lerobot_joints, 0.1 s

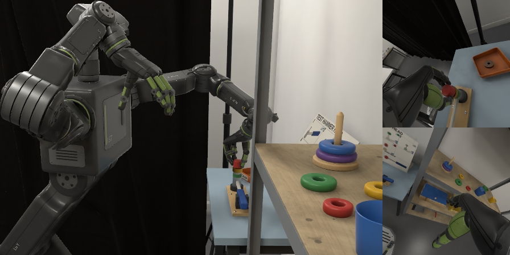R joints 133 63 -66 132 -67 110 -105, 270 -221 424, 0 0 -100, 100 -1 0, 96, tips 15 -12 123, 21 106 124, 4 106 125, -13 107 122, -28 104 102. L joints 101 44 -117 89 -78 108 5, 427 335 116, 1 1 -100, 81 -58 0, 24, tips 14 -25 124, 24 -65 125, 6 -65 125, -10 -42 56, -22 -42 51. Torso joints 407. Base. Camera 591 -1173 636, -21 94 -25, 98 22 1
{"right_j1.pos": 133.1, "right_j2.pos": 62.9, "right_j3.pos": -65.9, "right_j4.pos": 132.5, "right_j5.pos": -67.2, "right_j6.pos": 109.5, "right_j7.pos": -105.3, "right_grip.pos": 100, "right_thumb_x.pos": 15.0, "right_thumb_y.pos": -12.1, "right_thumb_z.pos": 123.1, "right_index_x.pos": 21.1, "right_index_y.pos": 105.7, "right_index_z.pos": 124.2, "right_middle_x.pos": 4.0, "right_middle_y.pos": 106.3, "right_middle_z.pos": 125.3, "right_ring_x.pos": -12.5, "right_ring_y.pos": 106.7, "right_ring_z.pos": 121.6, "right_little_x.pos": -28.2, "right_little_y.pos": 104.4, "right_little_z.pos": 102.2, "left_j1.pos": 101.1, "left_j2.pos": 44.5, "left_j3.pos": -116.8, "left_j4.pos": 88.7, "left_j5.pos": -78.3, "left_j6.pos": 108.1, "left_j7.pos": 5.4, "left_grip.pos": 26, "left_thumb_x.pos": 13.9, "left_thumb_y.pos": -25.5, "left_thumb_z.pos": 124.4, "left_index_x.pos": 24.0, "left_index_y.pos": -65.3, "left_index_z.pos": 125.5, "left_middle_x.pos": 6.2, "left_middle_y.pos": -64.6, "left_middle_z.pos": 125.2, "left_ring_x.pos": -10.4, "left_ring_y.pos": -41.9, "left_ring_z.pos": 56.0, "left_little_x.pos": -21.9, "left_little_y.pos": -41.8, "left_little_z.pos": 51.0, "t1.pos": 406.6, "forward.pos": 0.0, "left.pos": 0.0, "turn_left.pos": 0.0}

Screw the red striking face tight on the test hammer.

{"right_j1.pos": 133.1, "right_j2.pos": 62.8, "right_j3.pos": -65.9, "right_j4.pos": 132.4, "right_j5.pos": -67.2, "right_j6.pos": 109.6, "right_j7.pos": -105.3, "right_grip.pos": 100, "right_thumb_x.pos": 14.9, "right_thumb_y.pos": -12.0, "right_thumb_z.pos": 123.1, "right_index_x.pos": 21.1, "right_index_y.pos": 105.6, "right_index_z.pos": 124.3, "right_middle_x.pos": 3.9, "right_middle_y.pos": 106.3, "right_middle_z.pos": 125.3, "right_ring_x.pos": -12.6, "right_ring_y.pos": 106.7, "right_ring_z.pos": 121.6, "right_little_x.pos": -28.2, "right_little_y.pos": 104.3, "right_little_z.pos": 102.2, "left_j1.pos": 103.5, "left_j2.pos": 46.0, "left_j3.pos": -118.9, "left_j4.pos": 99.3, "left_j5.pos": -90.6, "left_j6.pos": 105.9, "left_j7.pos": -10.5, "left_grip.pos": 10, "left_thumb_x.pos": 15.8, "left_thumb_y.pos": -39.9, "left_thumb_z.pos": 120.6, "left_index_x.pos": 22.8, "left_index_y.pos": -58.0, "left_index_z.pos": 123.6, "left_middle_x.pos": 5.5, "left_middle_y.pos": -58.1, "left_middle_z.pos": 122.9, "left_ring_x.pos": -10.6, "left_ring_y.pos": -42.1, "left_ring_z.pos": 55.8, "left_little_x.pos": -21.3, "left_little_y.pos": -41.3, "left_little_z.pos": 51.6, "t1.pos": 406.4, "forward.pos": 0.0, "left.pos": 0.1, "turn_left.pos": 0.0}
